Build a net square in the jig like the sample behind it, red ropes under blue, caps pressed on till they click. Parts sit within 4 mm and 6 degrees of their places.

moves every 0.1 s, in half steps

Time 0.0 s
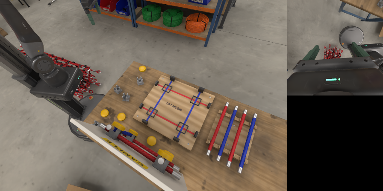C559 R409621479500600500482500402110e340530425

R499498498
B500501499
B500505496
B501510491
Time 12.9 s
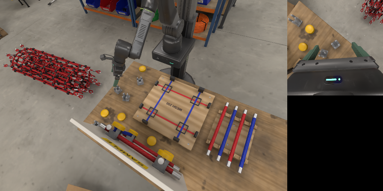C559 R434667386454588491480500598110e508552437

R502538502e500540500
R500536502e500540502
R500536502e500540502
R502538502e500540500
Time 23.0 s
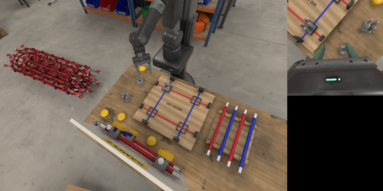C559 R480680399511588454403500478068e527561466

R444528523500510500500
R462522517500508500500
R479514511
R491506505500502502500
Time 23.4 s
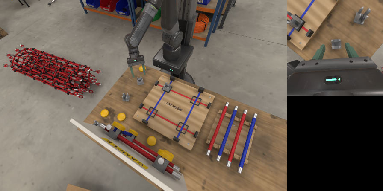C559 R471685403508588453401500483068e520563461

R496502502
hold
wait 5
R502500500
hold
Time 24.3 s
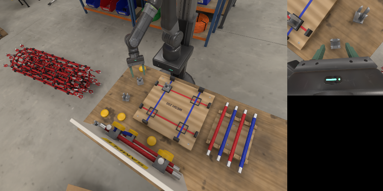C559 R471685403507588454401500484068e520563461

hold
hold
R502508498
R503518494
R503530490
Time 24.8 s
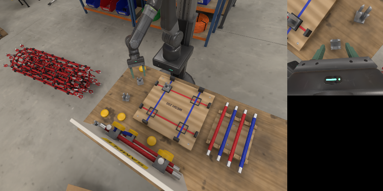C559 R471688402507588454401500483068e518563460

R502538488
R502538488
R503534490
R503526494
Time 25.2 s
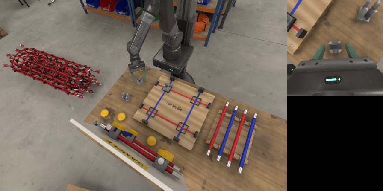C559 R471696399508588454401500484068e512565453

R501518496
hold
R500502500
R502500500500502500460
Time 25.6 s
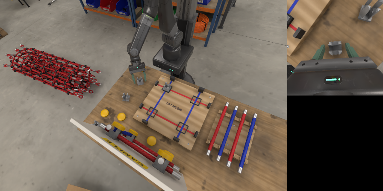C559 R471698399507588454401500484068e510566451

R502500500500502500460
R502500502500500500460
R500500502
hold
R500498500
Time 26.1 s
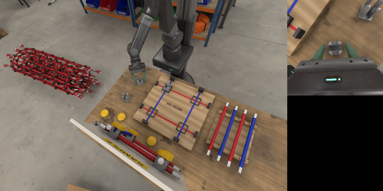C559 R471698399507588454401500484068e510566451

hold
R502498500500500500470
hold
hold
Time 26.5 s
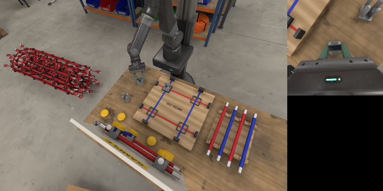C559 R472698399507588454401500484039e510566451

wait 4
R500484502500502500500
R500464502500504500500
R500440500500510500500
R501426494500516500500
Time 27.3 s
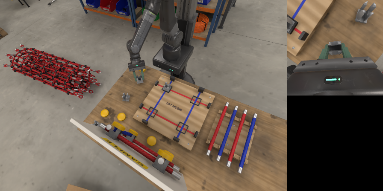C559 R471693399506588454401500487039e516564456

R506424481500518500500
R511434462500518500500
R519456439500520500500
R524474420500522500500
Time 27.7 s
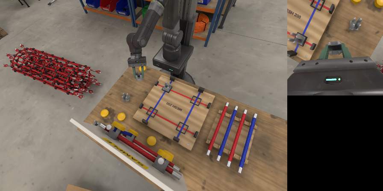C559 R474677391499589454400500503039e526562463

R529488408500524500500
R530496400498524500500
R532500397498524500500
R532500399498526498500
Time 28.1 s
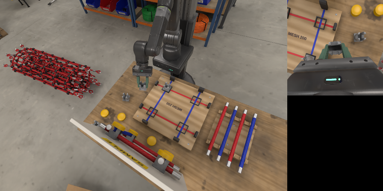C559 R480675369490589455402499520039e526563453

R534500399498526498500
R532502401498524500500
R529508408498524500500
R524516420498522500500
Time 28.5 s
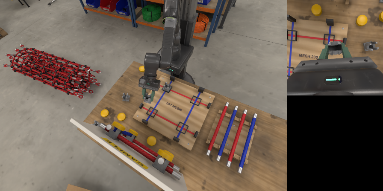C559 R487676347482589457408500539039e528567438

R519534441500520500500
R511552462500518498500
R504554481498514498500
R501546496498510500500
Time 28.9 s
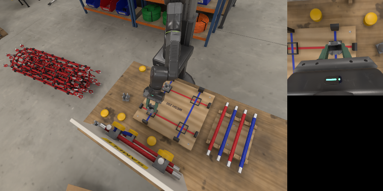C559 R490686337477589460414500551039e528573425

R500528502498508500500
R499514504
R499504504500502500500
hold
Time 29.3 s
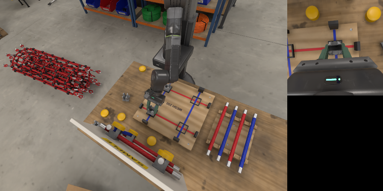C559 R490691337475588460416500554039e528575422

hold
R500498502
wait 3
R499498504
hold
hold
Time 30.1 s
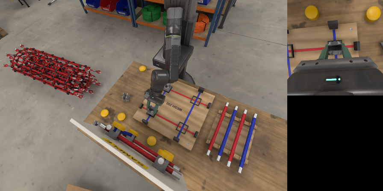C559 R490691337475588461416500554039e528575422

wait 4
R500500502
R500504502
R500508502
R500508502
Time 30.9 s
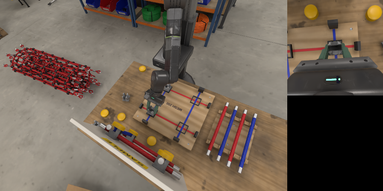C559 R490692337475588461416500554039e528576421

R500508502
R500506502500500500520
R500504502
hold
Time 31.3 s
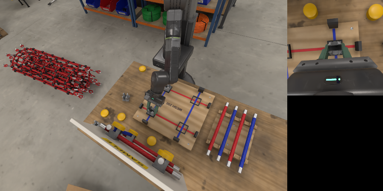C559 R490694337475588461416500554039e527576420

hold
hold
hold
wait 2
R503484506
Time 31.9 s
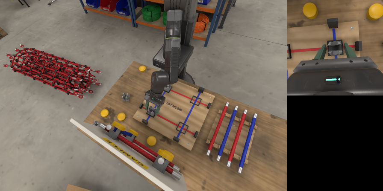C559 R490694337475589461416500554059e527576420

R503466510
R506446513
R504436518
R493438525500502500500
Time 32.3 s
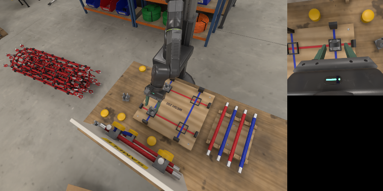C559 R491682340475588461416500554059e529572428

R478450531498506500509
R457466540498512500500
R437482548498520502500
R422494554498526502500
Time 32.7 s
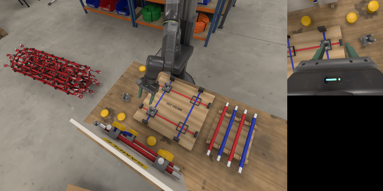C559 R480676349470588463423500563068e527568437

R416502557498528502500
R415510559498528502500
R415518559498528502500
R420526556498526502500
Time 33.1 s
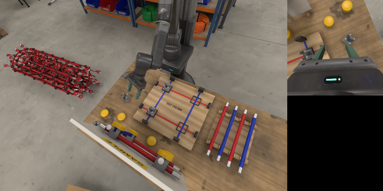C559 R461679362461587469438501578068e522568439

R430528549499524504500
R448524539499520504500
R465518527500514502500
R480512517500508500500
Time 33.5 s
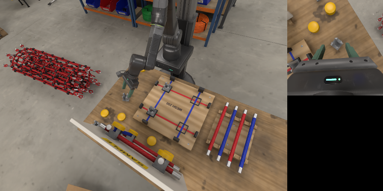C559 R451684369457586473448500585068e516570436

R489506509
R497502504500502502500
R498498502
R500498502
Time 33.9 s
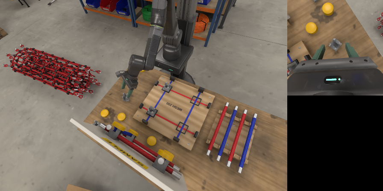C559 R449685370456586474450500586068e515570436

hold
hold
R498508500
R496518499
R491528495
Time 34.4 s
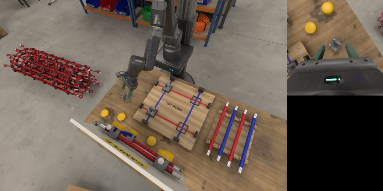C559 R449687370455586475450500586068e514571434

R491536495
R491538495
R491536495
R494528497
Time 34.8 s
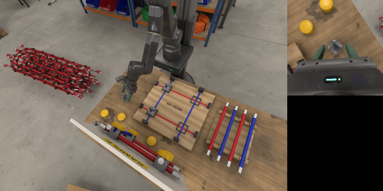C559 R446695368455586475450500586068e509575428

R496516500
R498506500
hold
hold
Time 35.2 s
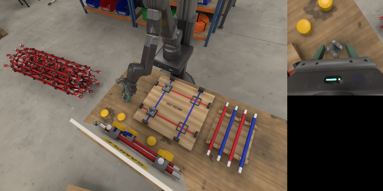C559 R445698368456586474450500586068e507576427

R502500502500500500460
R502500502500500500460
R500500502498500500460
R500498502
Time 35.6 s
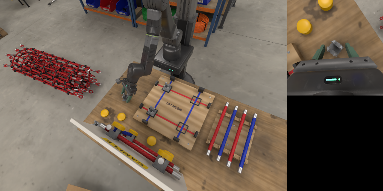C559 R445698368455586474450500587063e507576427

hold
R502498502500500500474
hold
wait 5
R500482500500498500500
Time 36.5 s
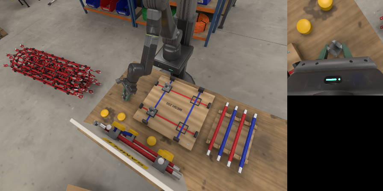C559 R446698368456586474450500586043e507576427

R500464500500496500500
R504440500500488500500
R508426497502480500500
R521424489502478500500
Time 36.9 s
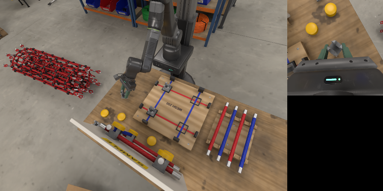C559 R446686367458586470442500582043e513571434

R535434477500478500500
R554454463500476500500
R571474453500474500500
R584486443500472500500
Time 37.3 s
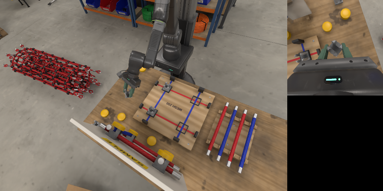C559 R457676359464586463428500570043e520568439

R589496441500472500500
R593500440500470498500
R593500440500470498500
R593498440500470500500
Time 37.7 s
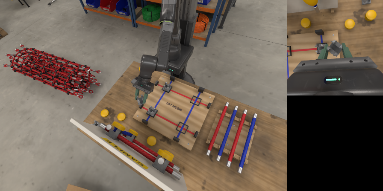C559 R478675346473586457415500552043e525568436

R593498440498470500500
R593498440498470498500
R593500440500470498500
R593500440500470500500
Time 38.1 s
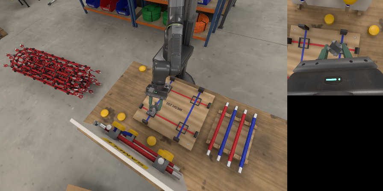C559 R498675332484586452405500531043e531570431

R592498442500470500500
R592498442500470498500
R592498442500470498500
R584506447498472500500
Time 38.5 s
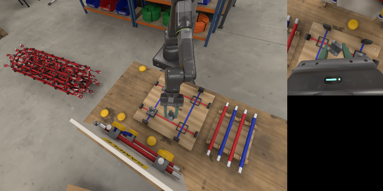C559 R519675318495586450400500509043e536574424

R575516456498474500500
R556534467500478498500
R536550479500480498500
R519552492500482500500
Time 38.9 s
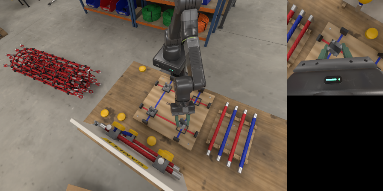C559 R532683310505586449400500491043e540579415

R508544499500486500500
R500528502
R499514504500496500500
hold
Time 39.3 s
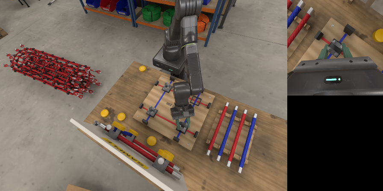C559 R533690310508586450401500484043e540582411

hold
hold
hold
R500498502
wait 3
R498500502498500498500
R500504500
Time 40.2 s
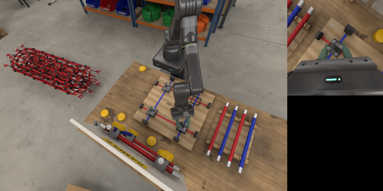C559 R533691310509586450401500484043e540582411

R500506500
R500508502
R499508504
R499510504500500500517
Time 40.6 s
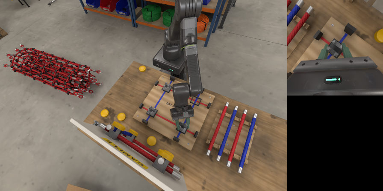C559 R533693310509586449401500484043e540583410

hold
hold
hold
R500498502
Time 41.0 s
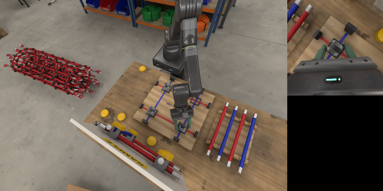C559 R533694309509586449401500484060e540583409

hold
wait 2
R499482506
R497464510
R494444517
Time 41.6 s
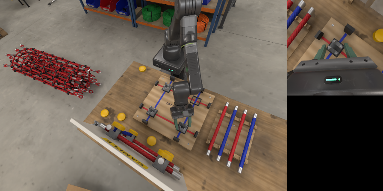C559 R533689311509586449401500484060e539581412

R490434519
R478436519500502500500
R460450517500508500500
R435468516500514500500
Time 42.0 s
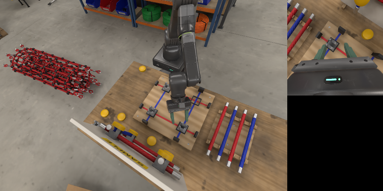C559 R526677314507586449401500488060e537576420

R415484515500520500500
R399494513500524500500
R393498511500526500500
R391498512498528500500
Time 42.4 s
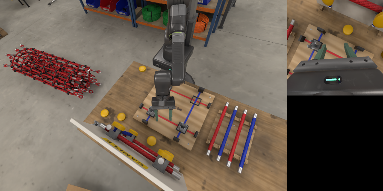C559 R504675317498586449400501506060e530575421

R393498511498528502500
R393498513500528502500
R393498513500526500500
R393498513498526500500
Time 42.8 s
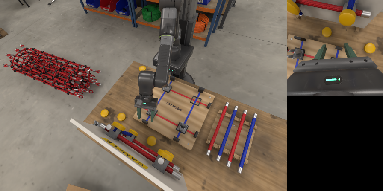C559 R480675319487586450404501527060e523577420

R393498513498528502500
R393498513500528502500
R393498513500526502500
R393498513498526500500
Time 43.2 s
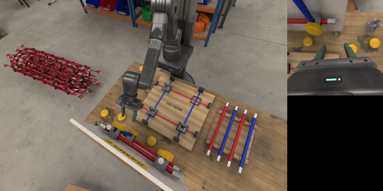C559 R456676321476585454411500546060e514580417

R393500513498528500500
R393504511500528502500
R394510507500526502508
R396516505500526502500
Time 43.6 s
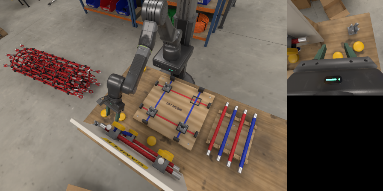C559 R432677323467585459423500563060e504586413

R398520503498526502500
R402522502498526500500
R411524499500524500500
R431520498500518502500
